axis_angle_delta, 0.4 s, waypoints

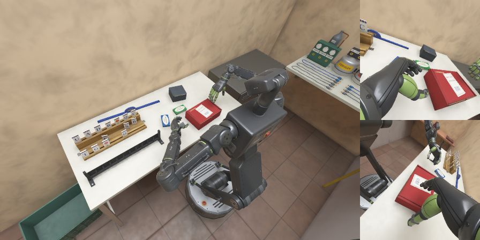R 382 -148 154, -14 -3 -99, -13 99 -1, 96, tips 15 -12 123, 21 104 125, 4 106 125, -13 107 122, -28 104 102. L 355 190 108, 14 -88 -45, -99 -16 0, 55, tips 15 -12 124, 21 -82 125, 4 -81 126, -12 -82 122, -28 -84 109. Base. Camera -223 704 1087, 48 -40 -78, -56 -83 8

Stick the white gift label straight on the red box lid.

right position: 2.2 -6.5 1.3; rotation: -0.93 0.36 0.08 5.4; thumb: 0.0 0.0 0.0; index: 0.0 0.2 0.0; ring: 0.0 0.0 0.0; little: 0.0 0.0 0.0
left position: 0.0 0.0 0.0; rotation: -0.25 -0.88 0.40 0.2; gripper: 5.5; thumb: 0.1 0.0 0.0; index: 0.0 0.1 0.0; middle: 0.0 0.0 0.0; little: 0.0 0.0 -0.1
